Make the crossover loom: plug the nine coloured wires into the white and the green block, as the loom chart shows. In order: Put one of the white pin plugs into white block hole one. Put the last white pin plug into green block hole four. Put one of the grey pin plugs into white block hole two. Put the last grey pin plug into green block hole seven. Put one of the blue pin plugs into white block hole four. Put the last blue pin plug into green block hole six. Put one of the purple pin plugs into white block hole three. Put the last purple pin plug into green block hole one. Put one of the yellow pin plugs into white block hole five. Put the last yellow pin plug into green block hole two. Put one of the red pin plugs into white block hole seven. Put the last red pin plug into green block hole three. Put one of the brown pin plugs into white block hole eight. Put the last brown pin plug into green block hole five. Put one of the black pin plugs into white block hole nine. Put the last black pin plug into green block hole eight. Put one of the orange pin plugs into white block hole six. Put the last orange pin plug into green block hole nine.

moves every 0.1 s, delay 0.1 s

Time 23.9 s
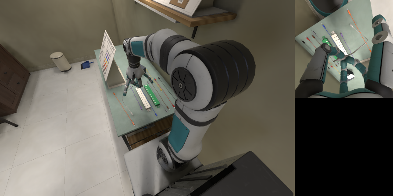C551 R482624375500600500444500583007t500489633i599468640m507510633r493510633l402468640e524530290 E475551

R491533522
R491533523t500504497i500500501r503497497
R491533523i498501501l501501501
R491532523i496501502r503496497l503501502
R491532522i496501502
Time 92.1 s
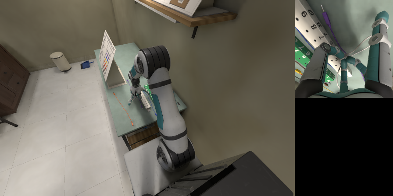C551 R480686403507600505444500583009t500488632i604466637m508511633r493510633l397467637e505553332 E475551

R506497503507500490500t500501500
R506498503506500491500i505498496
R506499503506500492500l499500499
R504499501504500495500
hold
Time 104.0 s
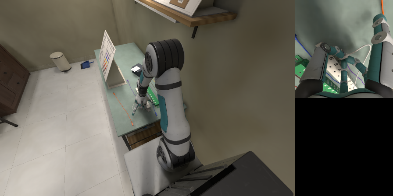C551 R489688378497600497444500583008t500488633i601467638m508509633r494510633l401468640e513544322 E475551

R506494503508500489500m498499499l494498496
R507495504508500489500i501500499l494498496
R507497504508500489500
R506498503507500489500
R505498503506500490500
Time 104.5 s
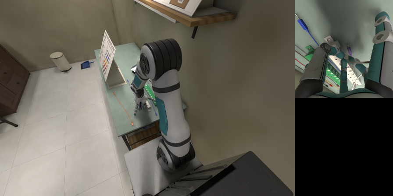C551 R493686380517598512444500583007t500488633i604467636m507509633r493509633l395466636e509543319 E475551

R503499502504500495500t500501499i501499499
R502499500
hold
hold
R501500499500500499500
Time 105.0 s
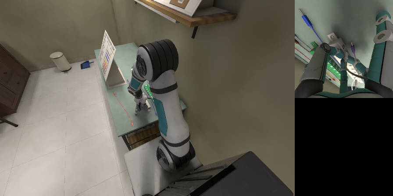C551 R494686381524596517444500583007t500488632i605466635m507509633r493509632l395466636e508543319 E475551

R501499499i501500500m498497498r501499499l499500499
R498493498t500504497i499501501m496495496r503497497l501500500
R497486497500500501500t500507495i495502504m495493493r505494495l504501503
R500473502498502503500t500509493i494502504m494492492r505494494l506502504
R506461510496504506500t500508494i494502504m494491492l506502504
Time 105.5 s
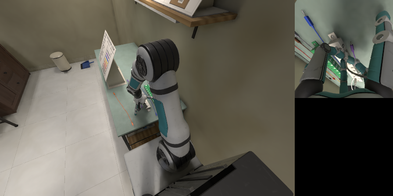C551 R493681381524596516444500583004t500489632i603467637m507510633r495505630l397466637e510540315 E475551

R511452519494507510500i493502504r503498498l506502504
R515448524493510512500i493502504m495489492l507502504
R515448527493515513500i493502504l507502504
R514453526495522513500i494502503
R511468521498532508500m495489491l504502502
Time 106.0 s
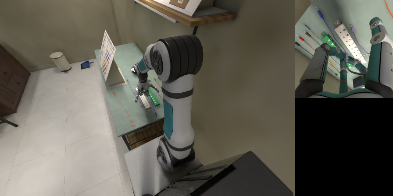C551 R498655392505600502463500593002t500489632i593470643m506510633r496503629l407470643e521536309 E475551

R508483515499541503500
R506492511499544501500
R506494510500544500500t500509493m494491492
R506494511501544500500
R506494512501544500500
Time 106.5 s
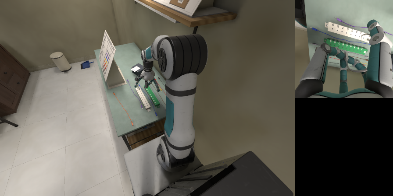C551 R502647400500600500540500592002t500490632i590471644m506510633r496504629l410471645e522537312 E475551

R507502513500543500500
R509514516500540501500
R511533519501529501500
R512547521501517501500
R511552519501510502500
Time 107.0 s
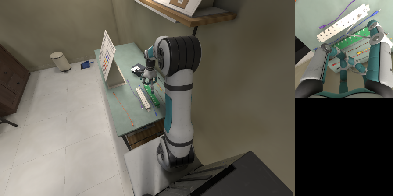C551 R506656410499600500589501545002t500490632i590471644m505511633r496504629l410471645e522544325 E475551

R511547517502507502500
R508535511502505501500
R504522505
R501510501t500507495i499500501m496491494r503499499l501500500
R500503499501500500500t500506496m497492495r502500500
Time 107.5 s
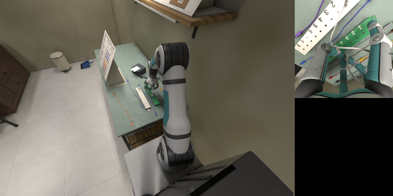C551 R510676416497600502594502535002t500490632i590471645m505511633r496504629l410471645e522552335 E475551

hold
R501499499
Rm496491494r502499499
hold
R500500499
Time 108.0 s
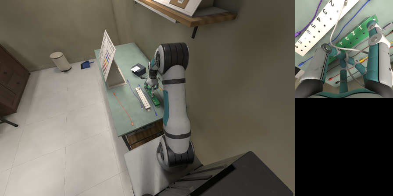C551 R510677416497600503594502535002t500490632i589471645m505511634r496504630l411471645e522552335 E475551

R498505499501502497500
R496511500501503494500
R497511500501502495500
R500507499501502497500
R503505498
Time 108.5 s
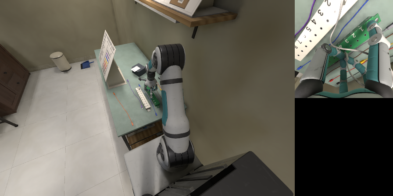C551 R509681416504600504595495531002t500490632i589471645m505511634r496504630l411471645e520554337 E475551

R503504498
R503503499
R503502499
R502502500
R501503500
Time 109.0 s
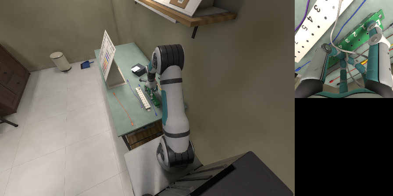C551 R510684416504600504595495531002t500490632i589471645m505511634r496504630l411471645e520554338 E475551

R500505499t500507495
R500506499t500508494m495490493r503498498
R501505499t500509493m495489492r504498497
Rr504497497
hold
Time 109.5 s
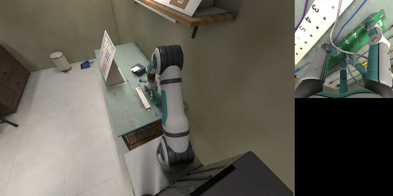C551 R510685416504600504595495531002t500490632i589471645m505511634r496503630l411471645e520555339 E475551

hold
hold
R501503499
R501505499
hold
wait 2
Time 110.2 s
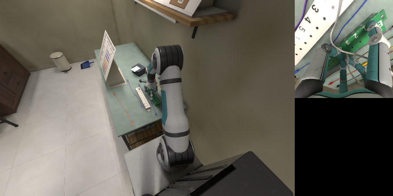C551 R510686417504600504595495531001t500491632i589471645m504511634r496503629l411471645e520555339 E475551

hold
Rt500507495i502500499m496490493r503499498l498499499
Rt500501497i508498495m500495495r500504500l488496494
Rt500495500i519494488m504501498r496509502l485495491
Rt500493501i514495491m506503499r495510503l483494489
Rt500493502i512496491m506503501r495508503l486495489
Ri509497493
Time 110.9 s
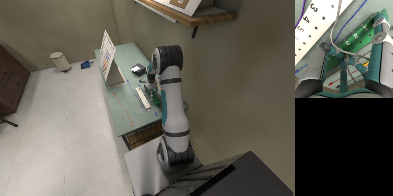C551 R510687416504600504595495531013t500485632i605466636m508513632r492511631l393465634e520556339 E475551

R500494500499500501500t500499501r499502501
R500487502498500502500l496499497
R500482503498500503500
R499482503498500503500l498500498
R499487502498500502500l499500499
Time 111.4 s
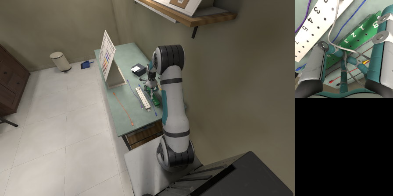C551 R509681417501600501595499531018t500483633i612464630m510514633r490514632l388463629e521554338 E475551

R500494501
hold
hold
Rt500504499m498497500r502497500
Rt500506499m497496500r503496500
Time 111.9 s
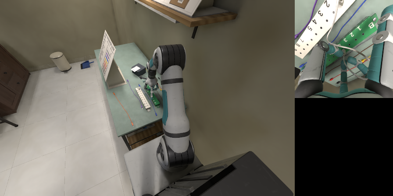C551 R509679418500600500595500531018t500483633i612464630m510514633r490514633l387463629e521554338 E475551

Rt500505500m497496500r503496500
Rt500505500m497496500r503496500
Rt500505500m497496500r503496500
Rt500505500m497496500r503496500
Rt500505500m496495500r504495501
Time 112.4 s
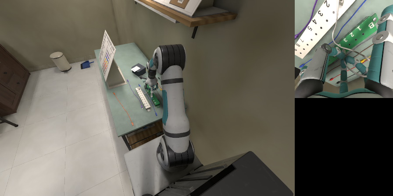C551 R509679418500600500595500531003t500492633i612464630m507508634r493508633l387463629e521554338 E475551

Rt500505500m495495501r505495501
Rt500505500m494494500r506494500
Rt500501498m494494497r503498497
Rt500504496m496497496r504496497l501500501
Rt500506495i498501501m495496496r505496496l504501504
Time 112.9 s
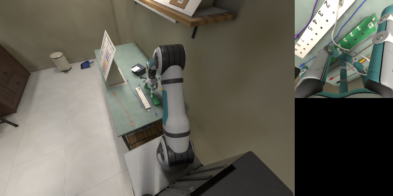C551 R509678418500600500595500531000t500493635i612464630m505504637r494505636l387463629e521554338 E475551

Ri497501503l506502505
Ri497501503
Rl504501503
Rt500505496i499500501l505502504
hold
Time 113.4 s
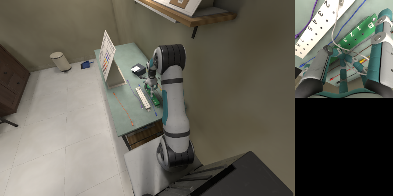C551 R509678418500600500595500531000t500493635i608465634m505504636r494505636l395466635e521554338 E475551

R501502499t500510493m493493493r508492494l503501502
R501505499t500516486i499500501m489488487r512487488l503501502
R501508499t500517484i498501502m488487485r513486486l504501503
R501510498t500516486i497501502m489488487r512487488l505502503
R501512498t500515487r511487488
